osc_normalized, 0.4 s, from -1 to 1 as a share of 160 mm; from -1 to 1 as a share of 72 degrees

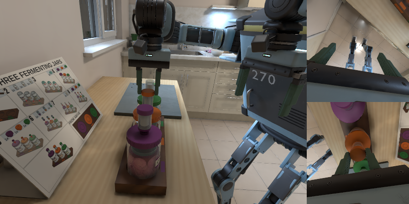R 554 -88 220, 1 0 -100, 92 -40 1, 39. L 336 107 244, 0 0 -100, 0 -100 0, 110. Base. Camera 725 355 396, -36 -84 -41, -93 37 5

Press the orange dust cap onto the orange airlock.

[0.000, -0.001, 0.005, 0.000, 0.000, 0.000, 0.05, 0.000, 0.000, 0.000, 0.000, 0.000, 0.000, -1.00, 0.000, 0.000, 0.000]
